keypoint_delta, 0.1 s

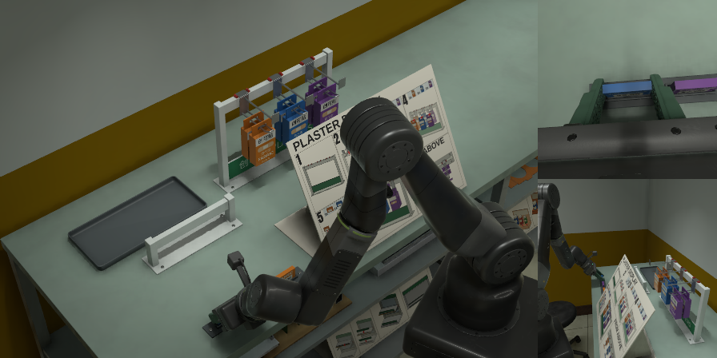R -105 1329 1082, -42 75 51, 77 0 64, 49. Base. Camera 1363, -1 67 74, 100 2 0

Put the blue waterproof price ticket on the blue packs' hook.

R502484506506499507493499495 B500500500
